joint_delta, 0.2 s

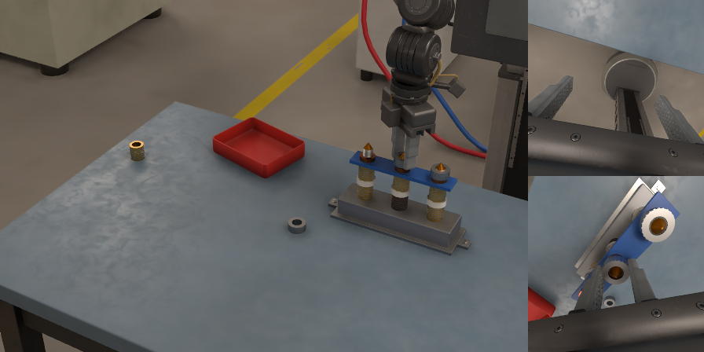R joints 123 10 -130 96 -53 28 -145, 547 -129 1002, 0 0 -100, 65 76 0, 32. L joints 136 36 -100 140 -72 37 -163, 346 215 1117, 0 0 -100, 0 -100 0, 110. Torso joints 715. Base. Camera 1846 272 1851, -74 -39 -55, -46 89 -1

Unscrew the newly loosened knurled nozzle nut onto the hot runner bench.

R511495486501516510389494 L500499500500500500500500 B500500500
